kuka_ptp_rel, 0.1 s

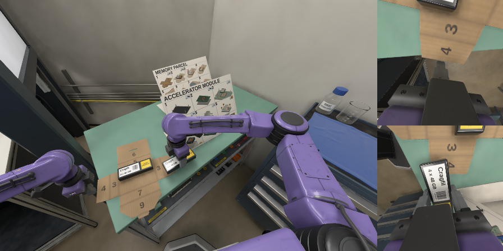R joints 93 31 87 108 -54 -107 1, 440 -53 920, 0 -1 -100, 94 33 0, 51. L joints 137 69 29 123 -62 -82 -13, 412 315 867, 0 0 -100, -99 -17 0, 0. Torso joints 711. Camera 130 -19 1430, 69 -17 -70, -24 -97 0

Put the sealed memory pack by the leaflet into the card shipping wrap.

R: PTP_REL {A1 0.72, A2 -4.22, A3 -0.39, A4 -2.42, A5 0.57, A6 0.62, A7 2.77}
R: GRIP(43.0)
L: PTP_REL {A1 0.29, A2 0.08, A3 0.06, A4 0.01, A5 0.35, A6 -0.37, A7 0.04}
SET_torso({t1 -2.1})
